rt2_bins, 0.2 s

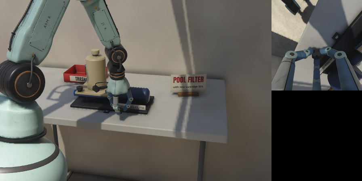R 348 -130 801, 13 4 -99, 96 24 14, 22, tips 0 -19 145, 16 9 146, -17 9 146. Base. Camera -736 -735 1389, 83 41 -38, 44 -90 -1

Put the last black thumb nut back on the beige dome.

0 130 131 140 127 130 149 243 128 128 128 128 128 128 128 128 128 128 128 128
